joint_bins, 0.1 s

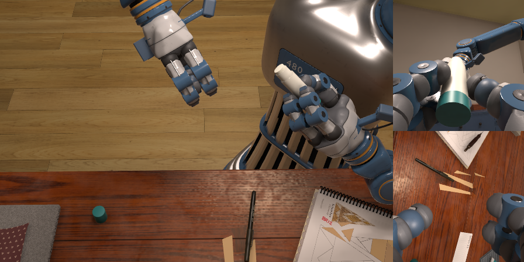R joints 11 44 27 82 7 54 -59, 552 -2 1029, 0 70 -71, 44 64 63, 46, tips 0 -35 116, 16 34 117, -15 34 117. L joints 76 89 65 114 45 54 -64, 450 133 1034, 32 -70 64, -91 -42 0, 11, tips 0 18 115, 16 -16 118, -16 -15 118. Torso joints 146. Camera 868 327 1501, -43 -44 -79, -72 70 0

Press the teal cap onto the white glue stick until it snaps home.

118 129 112 128 127 117 160 104 128 128 128 128 128 128 128 128 128 128 128 128 128 128 128 128 0 128 128 128 128 128 128 128 128 128 128
